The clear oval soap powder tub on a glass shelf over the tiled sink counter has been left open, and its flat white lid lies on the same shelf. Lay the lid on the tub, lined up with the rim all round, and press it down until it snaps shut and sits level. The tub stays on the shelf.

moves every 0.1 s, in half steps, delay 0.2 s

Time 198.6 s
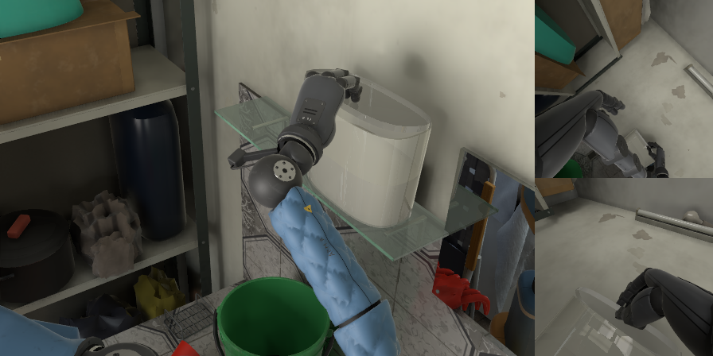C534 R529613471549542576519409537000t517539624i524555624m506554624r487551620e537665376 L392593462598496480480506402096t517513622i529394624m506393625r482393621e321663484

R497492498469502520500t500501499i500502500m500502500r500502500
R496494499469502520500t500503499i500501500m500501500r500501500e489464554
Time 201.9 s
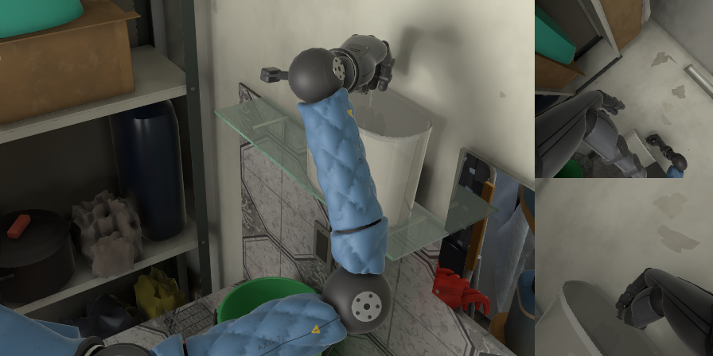C534 R541612480532581550544441568000t516541623i524553625m506552624r487551621e531653400 L392593462598496480480506402096t517513622i529394624m506393625r482393621e321663484

R498516496
R500516497
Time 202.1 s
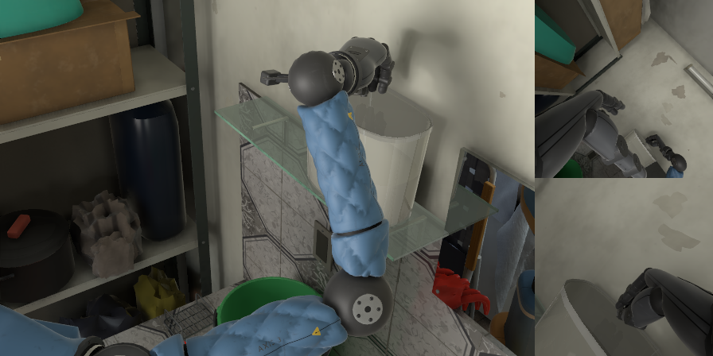C534 R541614480532581550544441568000t516541623i524552625m506552624r487551621e532654399 L392593463598496480480506402096t517513622i529394624m506393625r482393621e321663484

R505522503t502512495i499490496m500496498
R509528508t503523488i499482492m500491496
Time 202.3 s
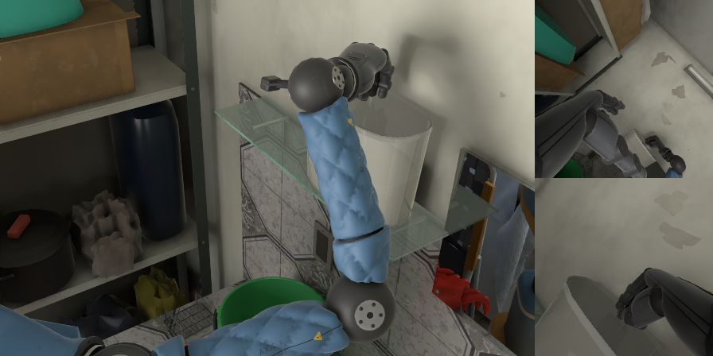C534 R541615479532580550544440567000t516543622i524553625m506552624r487551621e533655398 L392593462598496480480506402096t517513622i529394624m506393625r482393621e321663484

R514536512t504527484i498478489m500489495
R519542515i498479489
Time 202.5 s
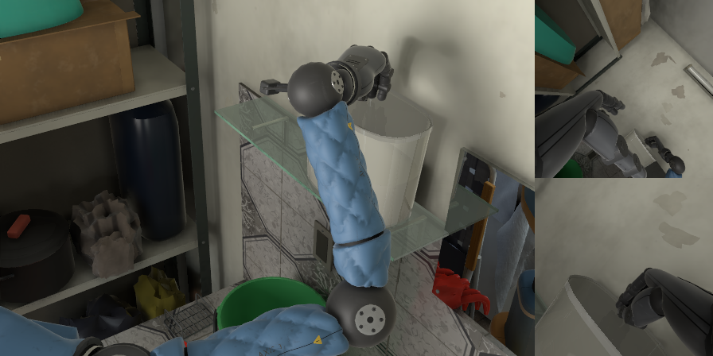C534 R541616479532580551543440567000t516547620i524554625m506552624r487551621e533656397 L391593462598496480480506402096t517513622i529394624m506393625r482393621e321663484

R522548520t504520489i498480491m500491496r500496500
R525550520t504516492i499484493m500493497
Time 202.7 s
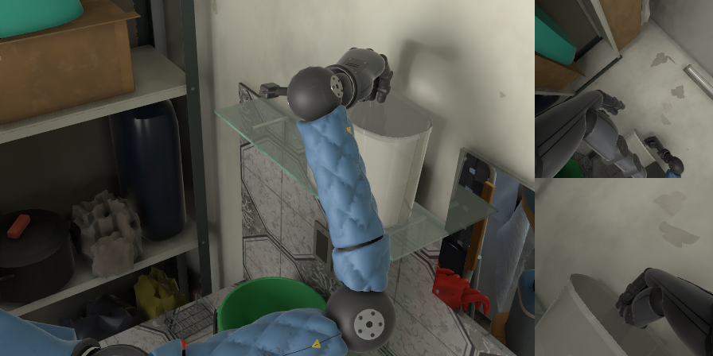C534 R541617479533579552543439566000t516549619i524553625m506552623r487551621e533657396 L390593462598496480480506402096t517513622i529394624m506393625r482393621e321663484

R525550520t503511495i499486494m500494498
R523542519t502506498i499488496m500495499r500496498
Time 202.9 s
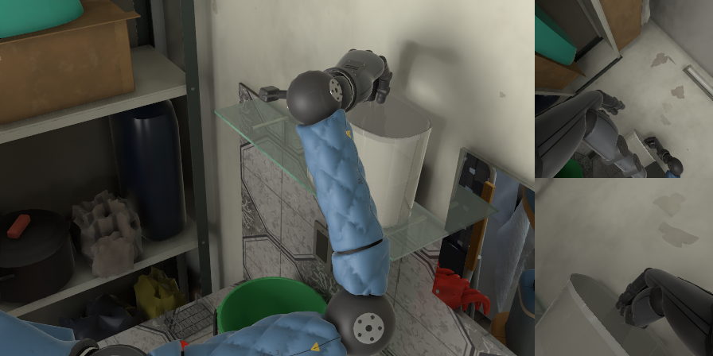C534 R541617479533578553542438566000t516549619i524553625m506553623r487550621e534658396 L389593461598496480480506402096t517513622i529394624m506393625r482393621e321663484

R517528514t502502500i499490497m500496500r500497499
R510512510t501497502i499493498m500497500r500498499e497488505
